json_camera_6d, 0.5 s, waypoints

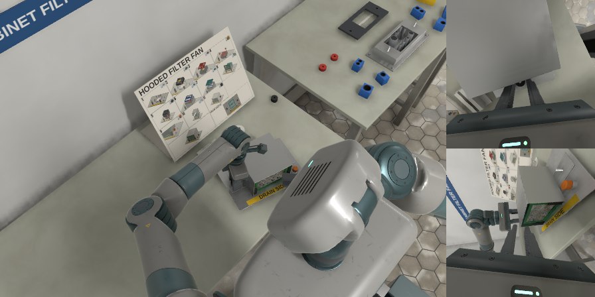R 198 99 1292, -96 -9 28, 14 70 70, 21. L 38 114 1399, 1 53 85, 29 81 -51, 30. Camera 1273, -1 -53 -85
{"right": {"position": [0.198, 0.099, 1.292], "rotation": [0.259, -0.706, 0.660, 0.140, 0.703, 0.697], "gripper": 0.021}, "left": {"position": [0.038, 0.114, 1.399], "rotation": [0.957, -0.253, 0.142, 0.290, 0.810, -0.509], "gripper": 0.030}}

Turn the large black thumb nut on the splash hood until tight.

{"right": {"position": [0.197, 0.099, 1.292], "rotation": [0.260, -0.702, 0.663, 0.133, 0.706, 0.696], "gripper": 0.021}, "left": {"position": [0.037, 0.114, 1.400], "rotation": [0.316, -0.809, 0.495, 0.949, 0.264, -0.174], "gripper": 0.030}}
